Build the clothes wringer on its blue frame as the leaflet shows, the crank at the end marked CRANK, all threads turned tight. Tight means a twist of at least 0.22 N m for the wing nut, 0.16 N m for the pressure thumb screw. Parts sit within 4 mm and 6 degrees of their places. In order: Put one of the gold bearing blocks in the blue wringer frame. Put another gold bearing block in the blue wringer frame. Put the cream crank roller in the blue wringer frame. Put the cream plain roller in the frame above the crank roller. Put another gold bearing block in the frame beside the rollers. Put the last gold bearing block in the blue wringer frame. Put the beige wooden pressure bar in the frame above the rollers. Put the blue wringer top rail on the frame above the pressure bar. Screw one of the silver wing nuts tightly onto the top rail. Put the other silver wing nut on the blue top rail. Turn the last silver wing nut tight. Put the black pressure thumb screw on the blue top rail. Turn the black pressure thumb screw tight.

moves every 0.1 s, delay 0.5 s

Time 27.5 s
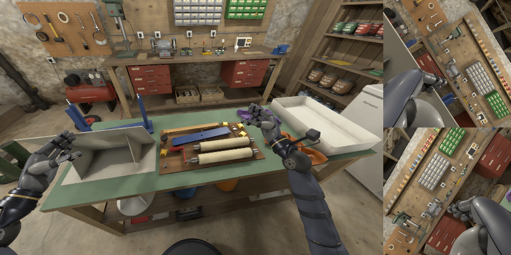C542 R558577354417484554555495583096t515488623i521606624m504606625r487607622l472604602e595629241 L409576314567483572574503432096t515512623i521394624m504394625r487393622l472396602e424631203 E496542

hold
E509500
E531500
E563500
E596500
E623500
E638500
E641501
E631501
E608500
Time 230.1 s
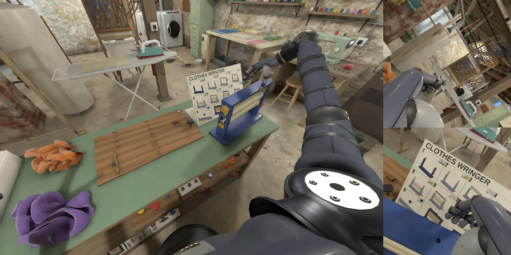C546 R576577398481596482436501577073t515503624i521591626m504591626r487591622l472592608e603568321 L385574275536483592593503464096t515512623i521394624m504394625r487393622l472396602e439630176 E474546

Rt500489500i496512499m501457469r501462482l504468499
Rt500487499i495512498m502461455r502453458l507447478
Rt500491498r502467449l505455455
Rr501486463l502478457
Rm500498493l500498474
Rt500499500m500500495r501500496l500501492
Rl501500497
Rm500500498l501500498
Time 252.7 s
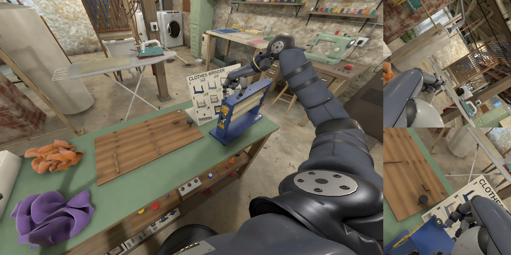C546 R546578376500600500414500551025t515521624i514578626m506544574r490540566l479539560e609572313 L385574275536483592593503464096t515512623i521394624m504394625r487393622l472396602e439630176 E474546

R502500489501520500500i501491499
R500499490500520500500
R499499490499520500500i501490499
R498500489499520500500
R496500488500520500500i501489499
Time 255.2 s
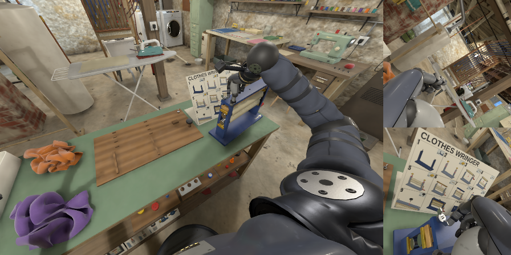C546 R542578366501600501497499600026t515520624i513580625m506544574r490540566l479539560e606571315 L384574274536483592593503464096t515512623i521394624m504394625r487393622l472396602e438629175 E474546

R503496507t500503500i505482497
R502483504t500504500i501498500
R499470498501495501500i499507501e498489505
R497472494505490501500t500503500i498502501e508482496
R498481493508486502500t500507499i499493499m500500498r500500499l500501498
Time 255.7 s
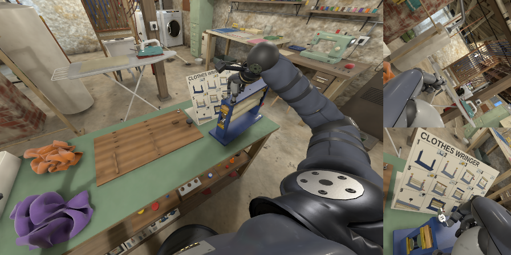C546 R542578366501600501496499600024t515520624i514576625m506544574r490540566l479539560e607571314 L385574275536483592593503464096t515512623i521394624m504394625r487393622l472396602e438629175 E474546

R499490492509484503500t500501500i499498500m500500501r500500501l501500500
R498495492509484503500t501512497i501491498m500500499r500500499l500500499
R496498492510484503500t500498501i500503501m500500501r500500501l500500501
R494500493511484503500e531441449
R493501492511485503500i499505501m500500501
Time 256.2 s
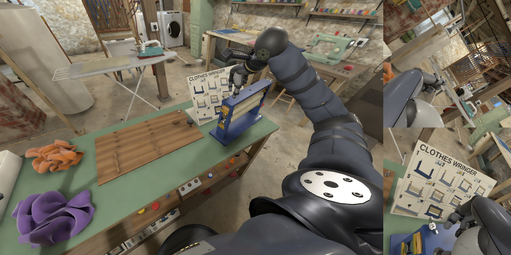C546 R543569368499600505485495599017t515524624i516570625m506544574r490540566l479539560e610566314 L385575275536483592593503464096t515512623i521394624m504394625r487393622l472396602e439630176 E474546

R494503492511485503500
R493507495511485503500
R490510497511485503500
R487514499512486502500
R483517501513487500500 L500500500
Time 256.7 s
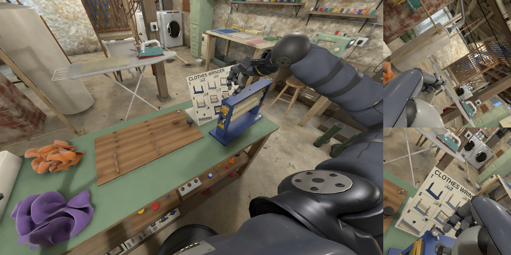C546 R541567365491597522458477588013t515527624i516567625m506544574r490540566l478539559e624544292 L385574275536483592593503464096t515512623i521394624m504394625r487393622l472396602e439630176 E474546

R478522503513487499500
R474527505513487498500
R469531508513488498500
R465534511513489497500
R463537512513490496500
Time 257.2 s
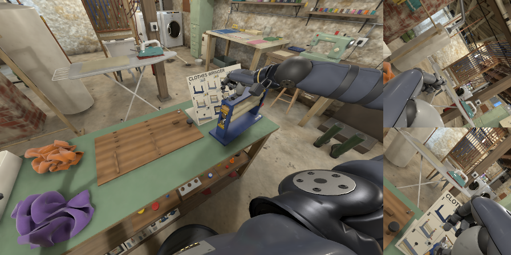C546 R535572364480590538438458566015t515526625i515568625m506544574r490540566l478539560e626538285 L385574275536483592593503464096t515512623i521394624m504394625r487393622l472396602e439630176 E474546

R463537514512492495500
R463536516511494494500
R463535518510494494500
R464534521509495493500
R465532524509496491500
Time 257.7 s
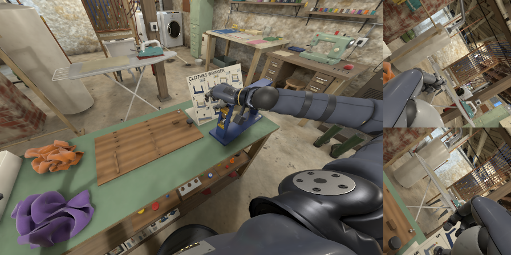C546 R518587368473580554423449538015t515526625i515568625m506544574r490540566l478539560e621557300 L385574275536483592593503464096t515512623i521394624m504394625r487393622l472396602e439630176 E474546

R466529528508498489500
R467526533506500488500
R469522538504502486500
R473517543502503484500
R477513546499505483500
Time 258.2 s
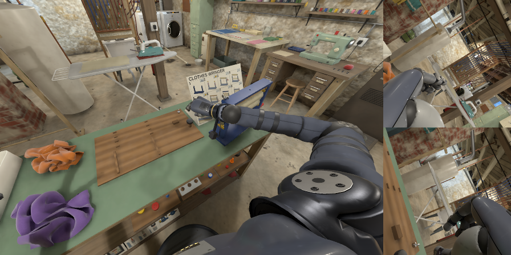C546 R498607379476572565414453520015t515526625i515568625m506544574r490540566l478539560e604580315 L385574275536483592593503464096t515512623i521394624m504394625r487393622l472396602e439630176 E474546

R481511548498506483500
R484515546497505485500
R488520543497505487500
R494521532498503491500
R499518519499502496500
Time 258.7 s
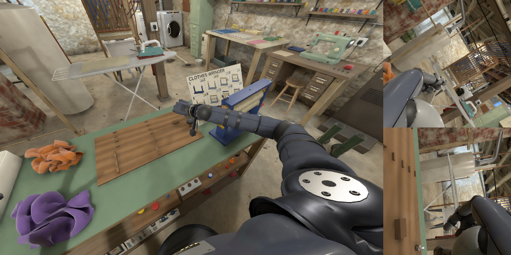C546 R482619399495570571405476518015t515526625i515568625m506544574r490540566l478539560e578585330 L385574275536483592593503464096t515512623i521394624m504394625r487393622l472396602e439630176 E474546

R503511509500501499500
hold
hold
hold
R500500500
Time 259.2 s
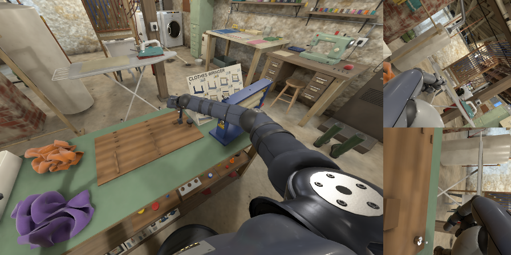C546 R476629419518572567403500525015t515526625i515568625m506544574r490540566l478539560e555582336 L385575275536483592593503464096t515512623i521394624m504394625r487393622l472396602e439630176 E474546

Re499506498
R500500500e497514495
Re496519493
Re494520492
Re493520491
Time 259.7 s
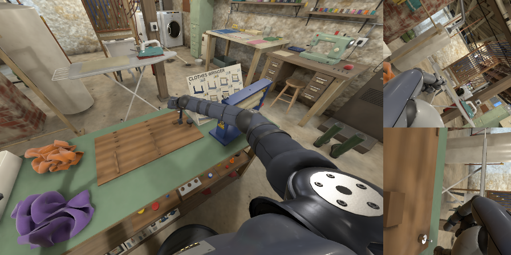C546 R477631421518572567403500526015t515526625i515568625m506544574r490540566l478539560e554582337 L385574275536483592593503464096t515512623i521394624m504394625r487393622l472396602e439630176 E474546

Re492519491
Re491519490
Re489518490
Re487518489
R500500500e486517489
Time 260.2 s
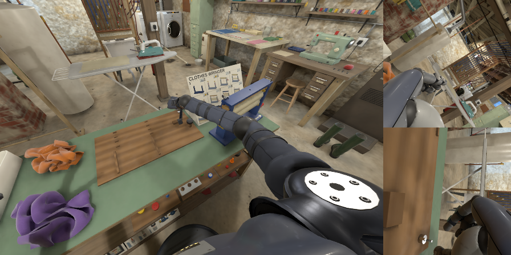C546 R477631421518572567403500526015t515526625i515568625m506544574r490540566l478539560e552592333 L385575275536483592593503464096t515512623i521394624m504394625r487393622l472396602e439630176 E474546

Re486514489
R500500500
hold
hold
hold
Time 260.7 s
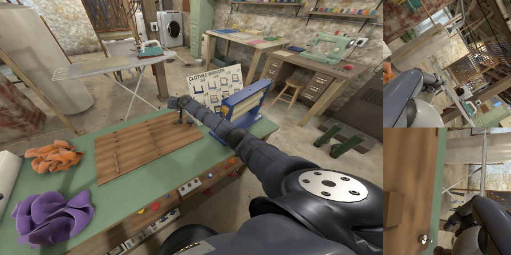C546 R477631421518572567403500526015t515526625i515568625m506544574r490540566l478539560e546601327 L385574275536483592593503464096t515512623i521394624m504394625r487393622l472396602e439630176 E474546

hold
R501509504
R502518507
R502519507
R501516506t500506499i500497500
R501514506t500507499i501489500
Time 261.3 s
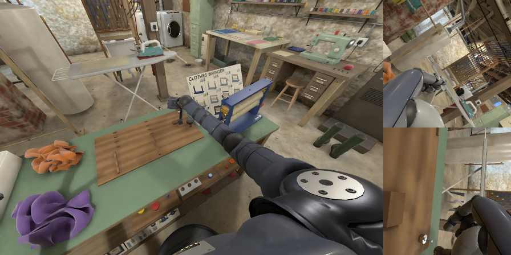C546 R477631421518572567403500526015t515526625i515568625m506544574r490540566l478539560e544603325 L385575275536483592593503464096t515512623i521394624m504394625r487393622l472396602e439630176 E474546

R501513505t500506500
R501508503t500504500i500495500
Rt500498500i500498500 L500500500
R501502500499500500500t500504499i500497499m500500499r500500499l501500499
Rt501507497i501492497m500500497r500500497l501500497
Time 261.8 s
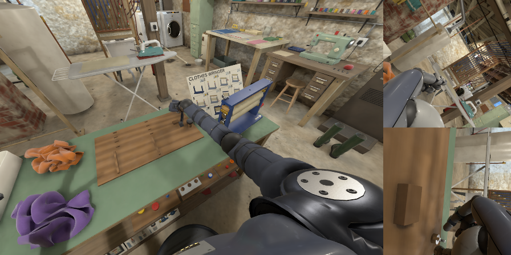C546 R477640425518572567403500526010t515530624i516565625m506544574r490540566l478539560e541603326 L385575275536483592593503464096t515512623i521394624m504394625r487393622l472396602e439630176 E474546

Rt501508498
Rt501508498i502491497m500500497r500500497
R501499500i501492498m500500497r500500497l501500498
R501490500m500500497r500500497l501500498
R501477499t501506499i501494499m500500497r500500497l500500498
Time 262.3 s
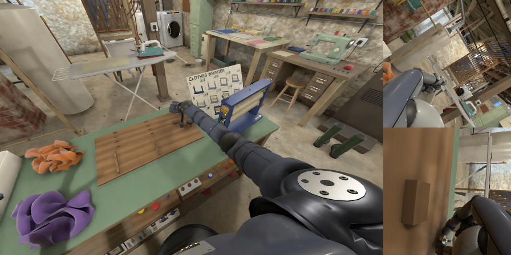C546 R478642425518572567403500526004t515532624i516559625m506544573r490540565l479539559e540602326 L385575275536483592593503464096t515512623i521394624m504394625r487393622l472396602e439630176 E474546

R501463495502500499500t500503499i500497499m500500497r500500497l500500498
R503457488503501499500m500500497r500501498l500501499
R507456478504503498500m500500499
R511458471505504497500t501505499r499502500l500501500e518511493
R515461467506505497500t501506499i501496499
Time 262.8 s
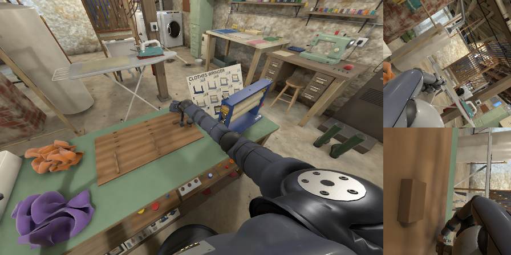C546 R478638425518572567403500526003t515532624i516558625m506544569r490540561l479539555e542602326 L385575275536483592593503464096t515512623i521394624m504394625r487393622l472396602e439630176 E474546

R519463467507506497500i501495498m500500499r499501499
R528464472506506498500t501507498i501493498m500500498l500500499
R535466479504506499500t501508498r500501498l500501498
R541469486503505499500m500501498r500501498
R544470492502505499500i501492498m500501498r500501498l500501498
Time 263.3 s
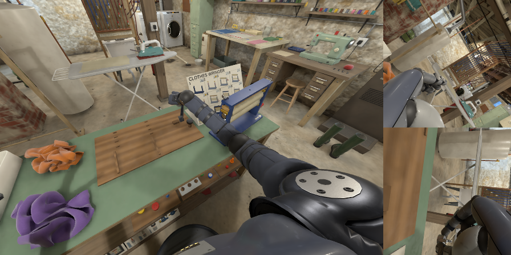C546 R483615413524565572405501531004t515532624i516558625m506544567r490541559l479541554e551605324 L385575275536483592593503464096t515512623i521394624m504394625r487393622l472396602e439630176 E474546

R546472497501505500500
R548473500500506501500
R549476502500507501500t501506498i501494498
R550478503499508501500t501504499i501496499m500499501r500500501l501499501
R550480505499509501500i500497499m500499502r500500502l501499502
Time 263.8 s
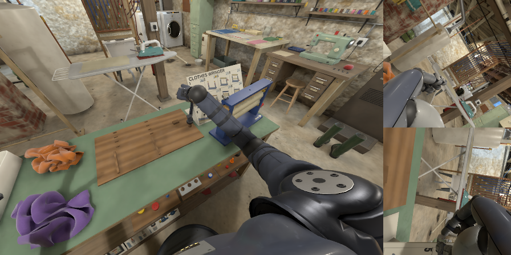C546 R502597403532559574408500540004t515533624i516558625m507545564r490542557l478542552e566605322 L385575275536483592593503464096t515512623i521394624m504394625r487393622l472396602e439630176 E474546

R550481506499511502500t500504499m500499503r500499503l501499503
R551484507499512502500
R551485508499513502500
R551486509498515503500
R551487510498516503500m500500502r500500501
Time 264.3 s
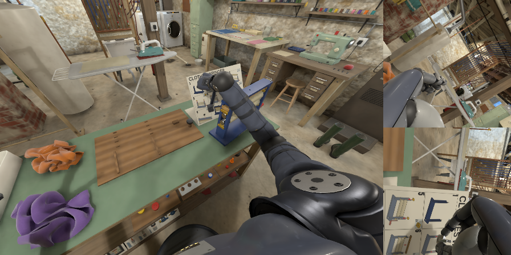C546 R529584403540560569414498552004t515532624i516558626m507544564r490542557l478541552e582599320 L385575275536483592593503464096t515512623i521394624m504394625r487393622l472396602e439630176 E474546

R552489511498516502500
R552490511498517502500
R552490511498518503500e503490504
R551491512498518502500
R551493513497518502500t501505499i501495498
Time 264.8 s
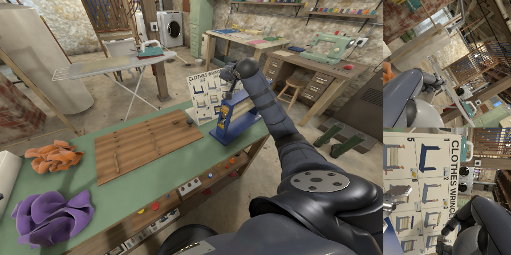C546 R557576407553564555430496572004t515532624i516558626m507544567r490541560l479541554e591593319 L385575275536483592593503464096t515512623i521394624m504394625r487393622l472396602e439630176 E474546

R552494513497518502500i501494498m500500499r500500499
R551496514498518502500t501506499m500500498l500500499
R549499514498517501500t501508498i501493498m500500497r500501498
R537505512498513500500t501509498m500500497r500501498l500501498
R523510509499509500500m500500497r500501498l500501498
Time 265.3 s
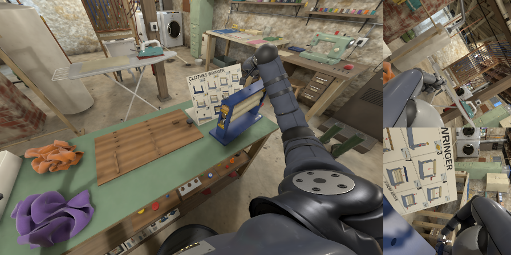C546 R586571413565569532458497591004t515532624i516558625m507544568r490541560l479541554e593586321 L385574275536483592593503464096t515512623i521394624m504394625r487393622l472396602e439630176 E474546

R510507506i501492498m500501498r500501498
Rt500507498i501493498
Rt500504499i501495499
Rm500499502r500499502l501499501
R500500500m500499503l501499502
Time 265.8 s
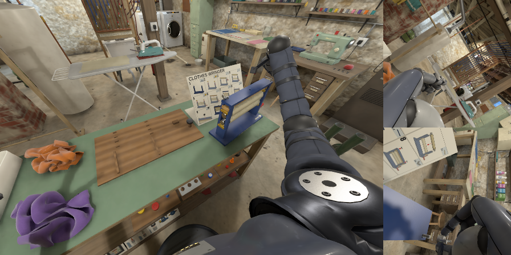C546 R608573419568572511484500599003t515533624i516558625m507544565r490542558l478542552e592580325 L385574275536483592593503464096t515512623i521394624m504394625r487393622l472396602e439630176 E474546

R499502500502503500500m500499503r500499503
R498502500504506500500
R497503500505507500500
R497503500505506500500
R498504500503504500500
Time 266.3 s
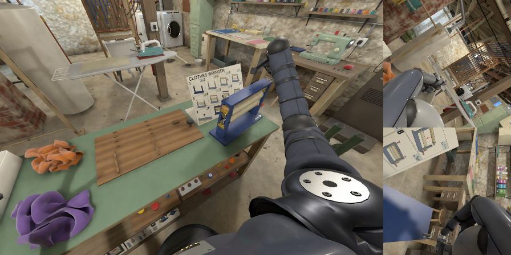C546 R609573419569572511484500599003t515532624i516558626m507544565r490542558l479541553e592580325 L385574275536483592593503464096t515512623i521394624m504394625r487393622l472396602e439630176 E474546

R499505500501502500500
R500507500
R500506500t501504499i500496498m500500501l500499501
R500503500
hold
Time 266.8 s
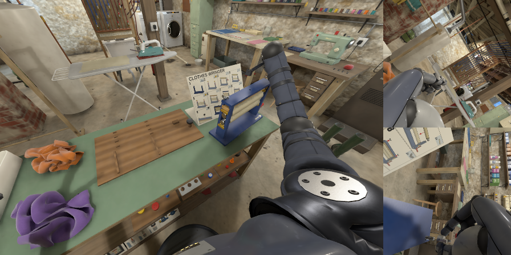C546 R608575419570571509495493600003t515532624i516558626m507544567r490542560l479541554e591582325 L385574275536483592593503464096t515512623i521394624m504394625r487393622l472396602e439630176 E474546

hold
hold
R500502500
R500505500
R500506500
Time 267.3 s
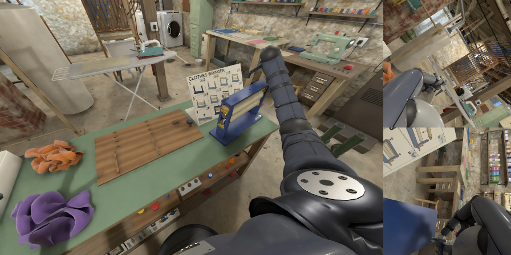C546 R608578419570571509495493600004t515532624i516558625m507544568r490542560l478540555e591583324 L385574275536483592593503464096t515512623i521394624m504394625r487393622l472396602e439630176 E474546

R500505500
R500503500
hold
hold
hold
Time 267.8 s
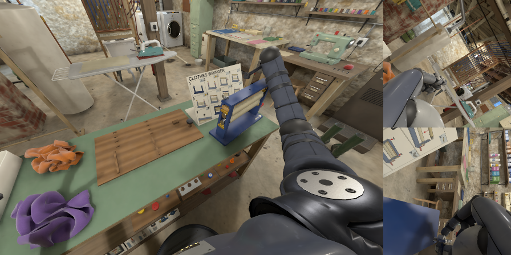C546 R608579419570571509495493600004t515532624i516558625m507544568r490542560l478540555e591584324 L385574275536483592593503464096t515512623i521394624m504394625r487393622l472396602e439630176 E474546

hold
R500501500
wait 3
R501500500499500507500t500502500i500498500
R503499500498500514500t501500500i500500501
R505497500498500517500t500498500i500502500
R505497499498499517500t500497500i500503500
R505497498498499517500t500496500i500504499
R505497498498500517500t500492500i499509500m500500502r500499501l500500501
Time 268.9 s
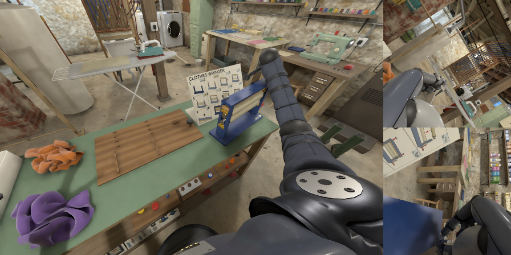C546 R608580419569572509495493600003t515532624i516558625m507544568r490542560l478540555e591584324 L385574275536483592593503464096t515512623i521394624m504394625r487393622l472396602e439630176 E474546

R504497498498500517500t500491500i499514499m500499503r500500502l500500502
R503498497497499517500m500499504r500500502
R503498497497499517500i500506500r500500502l500500502
R504498498498499517500m499500503r500500502
R504499499498500517500i500499501r500500502l500500502
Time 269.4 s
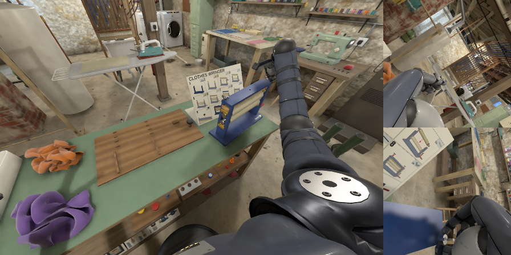C546 R609580419543590506496496600009t515529625i516562625m507544568r490542560l478540555e590579327 L385574275536483592593503464096t515512623i521394624m504394625r487393622l472396602e439630176 E474546

R505499499498500516500i500499500r500500502
R510499495499499510500m500501501
R515499489r500499501l501500501
R511500482r500499501
R503500478
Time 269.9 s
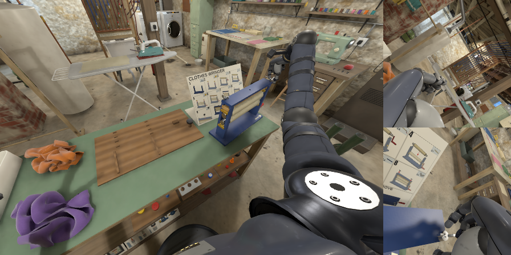C546 R610579418512599502496499600023t515521625i515574625m506543573r490541563l478540557e590572329 L385574275536483592593503464096t515512623i521394624m504394625r487393622l472396602e439630176 E474546

R492500481i500496500r500500501
R483500487i500493500
R478500498i501493500
R478500509i502493500
R486500518i502494499
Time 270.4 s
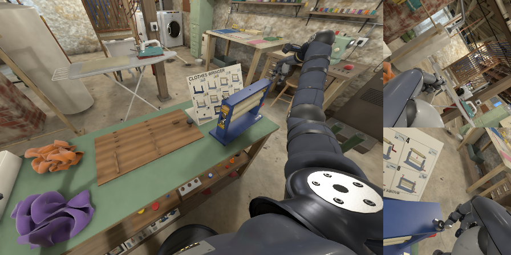C546 R614579412500600501495499600025t515520625i515578626m506544574r490540565l479540559e594574325 L385574275536483592593503464096t515512623i521394624m504394625r487393622l472396602e439629176 E474546

R497502522i501499500
R510502519i500502500
R519502511i500505501
R521501499i499507501
R519500488i499506501
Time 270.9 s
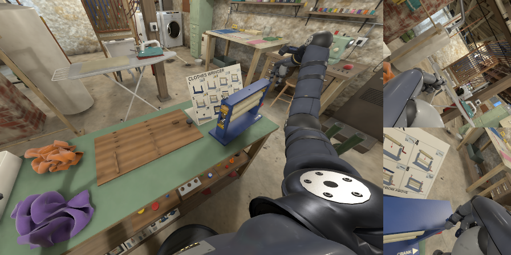C546 R606579411500600500495500600021t515520625i515569625m506544574r490541566l479540559e591577327 L385574275536483592593503464096t515512623i521394624m504394625r487393622l472396602e439630177 E474546

R511500481i498503500
R502500477i499498499
R490500482i499495499
R480499490i501491499
R477499503499499500500i501492499
